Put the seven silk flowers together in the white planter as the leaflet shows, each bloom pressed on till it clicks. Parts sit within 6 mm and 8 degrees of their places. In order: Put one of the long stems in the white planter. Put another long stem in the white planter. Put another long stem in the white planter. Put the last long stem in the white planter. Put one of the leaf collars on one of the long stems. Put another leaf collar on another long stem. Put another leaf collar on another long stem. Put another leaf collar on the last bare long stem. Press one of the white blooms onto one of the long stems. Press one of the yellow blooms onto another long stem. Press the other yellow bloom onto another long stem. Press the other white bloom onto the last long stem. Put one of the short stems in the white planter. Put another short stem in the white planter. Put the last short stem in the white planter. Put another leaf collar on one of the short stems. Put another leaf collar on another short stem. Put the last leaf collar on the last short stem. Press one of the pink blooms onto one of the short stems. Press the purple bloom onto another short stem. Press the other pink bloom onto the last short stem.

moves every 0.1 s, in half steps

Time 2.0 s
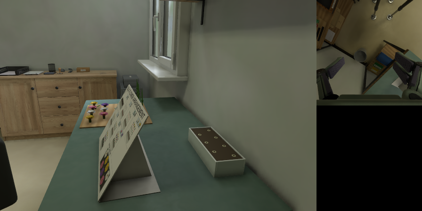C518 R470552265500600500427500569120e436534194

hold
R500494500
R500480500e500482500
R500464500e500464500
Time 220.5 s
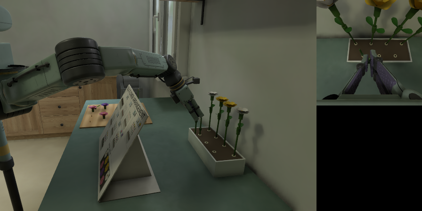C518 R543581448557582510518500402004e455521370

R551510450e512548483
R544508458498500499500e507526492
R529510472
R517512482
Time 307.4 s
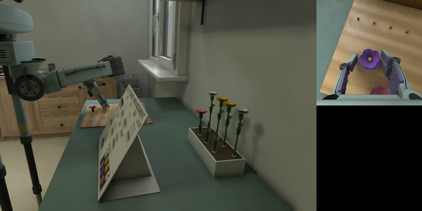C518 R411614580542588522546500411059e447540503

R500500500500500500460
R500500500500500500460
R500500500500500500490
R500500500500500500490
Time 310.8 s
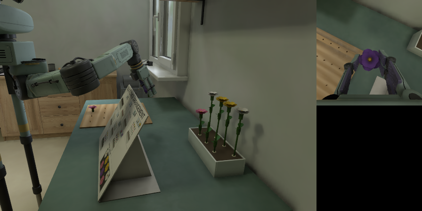C518 R489572510536589529562501422048e439537406

R558502406500496500500e468534453
R559502404500496500500e470530460
R559500404500496500500
R559500402498496499500
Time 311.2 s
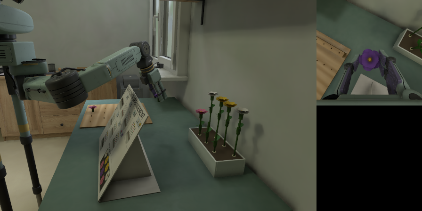C518 R503572487534588532566502425048e432544397

R559500404498496499500
R558500406
R556500407501498498500
R556500405
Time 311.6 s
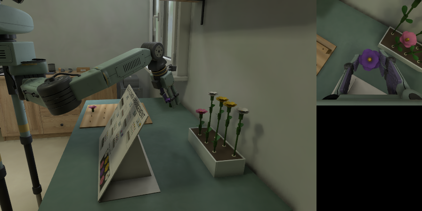C518 R516572467533588533568501427048e429547394

R557500403
R551502414
R542500428
R528500448
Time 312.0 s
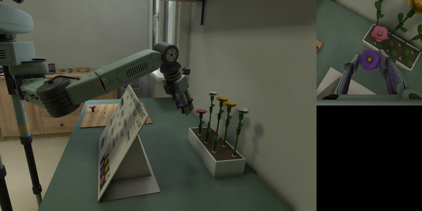C518 R528572448533588533568502427048e429548393

R515500469498500499500
R507500486
R504500495
hold
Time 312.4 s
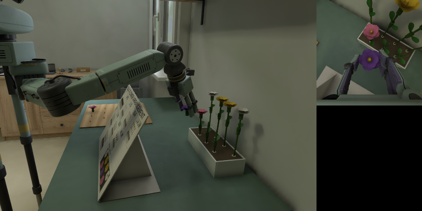C518 R530572443534588532568501427048e429548394

hold
hold
R509500499
R522502497500502500500
R542504494500504500500
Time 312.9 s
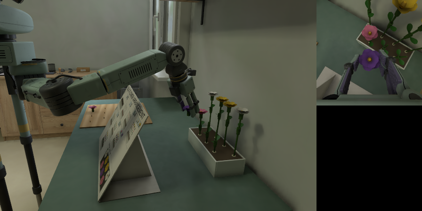C518 R532572443534588532568501427048e431548395

R560506491500506500500
R569506490500508500500
R572506489499508497500
R556508490
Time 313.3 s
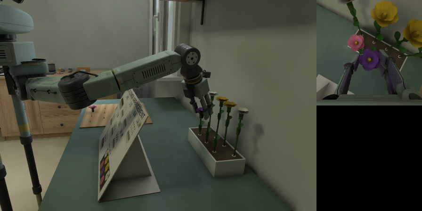C518 R546574441534589531565502424048e440546406

R536508493
R520510496
R509512499
R503514499500502500500
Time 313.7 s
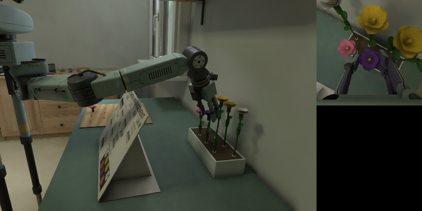C518 R551576440536588530564501423048e443546410

R500514500
R500512500
R500510500
hold
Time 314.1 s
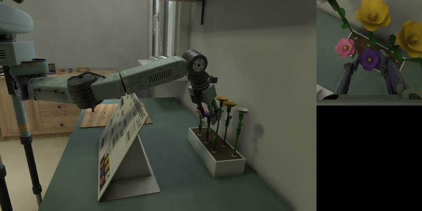C518 R552579440536588530563501423048e443547410

hold
hold
R500506500
R500512500
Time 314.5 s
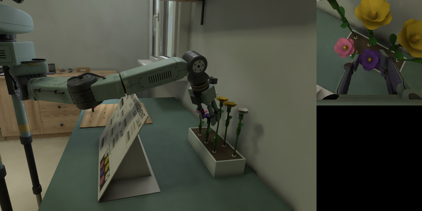C518 R551580440536588530563501423048e443548409

R498514499
R498516499
R501520498
R503524499
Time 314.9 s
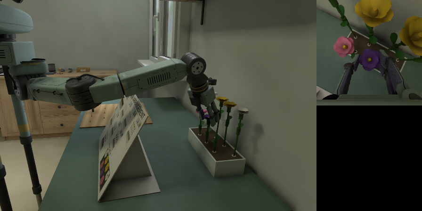C518 R551580440537588530563500423048e442549408

R502526501
hold
hold
R503506497
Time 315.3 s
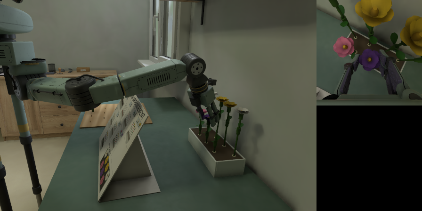C518 R551581440537588531563500423048e442549408

R506490496
R505488498
hold
R501500498
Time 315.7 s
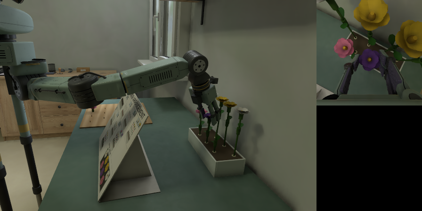C518 R552579440536588530563501423048e443547410

R501508498
R501510498
R501508498
hold
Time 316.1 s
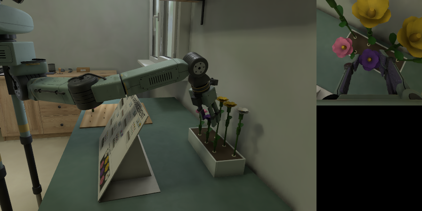C518 R552580440535588531563501423048e443548410

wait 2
R500502500498500499510
R500502500498500499503
R502500501498500499505
R502498501
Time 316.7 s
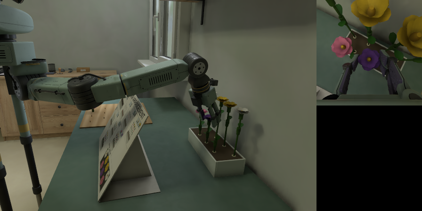C518 R552581440536588530563501423051e443548410

R500500500500500500515
hold
R500500500
hold
